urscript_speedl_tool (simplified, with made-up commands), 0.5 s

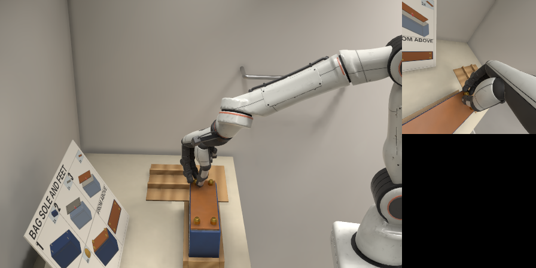R 14 721 1155, 1 100 1, -58 0 82, 10, tips 22 51 177, 34 81 178, 9 82 178, -14 57 93, -30 55 84. Base. Camera 862, 2 45 89, 100 -4 0

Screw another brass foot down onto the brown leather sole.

speedl(in_tool([-0.001, 0.000, 0.007, 0.00, 0.00, 0.13]), a=5)
rq_move(255)
set_thumb([0.004, 0.048, -0.018])
set_index([-0.006, -0.021, -0.009])
set_middle([-0.001, -0.023, -0.011])
set_ring([0.000, 0.000, -0.009])
set_little([0.001, 0.001, -0.008])
set_base([0.000, 0.000, 0.000])
